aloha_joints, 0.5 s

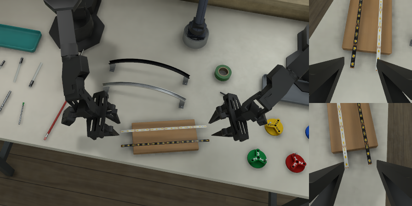R joints 21 23 87 32 62 87, 485 -207 103, 0 50 -86, 98 15 9, 41. L joints 39 18 99 30 38 128, 417 102 89, 16 -52 -84, -95 -32 2, 41. Camera 891 -57 1098, -46 -4 -89, -18 98 5
[0.678, 0.312, 1.728, 0.517, 0.671, 2.236, 0.62, 0.362, 0.399, 1.522, 0.562, 1.084, 1.521, 0.62]

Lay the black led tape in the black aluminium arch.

[0.701, 0.408, 1.635, 0.365, 0.720, 2.363, 0.62, 0.440, 0.606, 1.299, 0.406, 1.154, 1.593, 0.62]
